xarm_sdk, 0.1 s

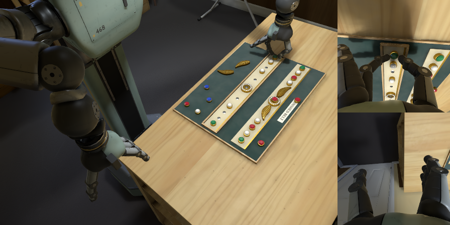R 510 -326 263, 0 0 -100, 0 100 0, 126, tips 0 -75 145, 23 74 147, 0 74 147, -23 74 147. L 489 496 45, 0 0 -100, 100 0 0, 18, tips 0 19 145, 23 -98 133, 0 -16 146, -23 -102 130. Base. Camera 849 -377 822, -51 36 -78, 71 69 -15
right.set_servo_cartesian([510.5, -326.0, 263.2, -180.0, -0.1, 180.0])
right.set_gripper_position(850)
right.move_thumb(0.0, -75.3, 145.1)
right.move_index(23.0, 73.6, 146.7)
right.move_middle(0.0, 73.6, 146.7)
right.move_ring(-23.0, 73.6, 146.7)
left.set_servo_cartesian([488.6, 495.6, 44.6, -179.9, 0.0, 90.3])
left.set_gripper_position(120)
left.move_thumb(0.0, 19.3, 144.6)
left.move_index(23.0, -98.1, 133.1)
left.move_middle(0.0, -16.1, 146.4)
left.move_ring(-23.0, -102.2, 129.6)
base.move(0.0, 0.0, 0.0)

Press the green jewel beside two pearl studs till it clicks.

right.set_servo_cartesian([510.4, -326.0, 263.2, -180.1, -0.2, 180.0])
left.set_servo_cartesian([488.2, 495.8, 50.8, -179.9, 0.0, 90.3])
left.set_gripper_position(74)
left.move_thumb(0.0, 15.4, 144.5)
left.move_index(23.0, -102.4, 129.2)
left.move_middle(0.0, -12.2, 146.4)
left.move_ring(-23.0, -102.6, 129.3)
base.move(0.1, -0.1, 0.0)
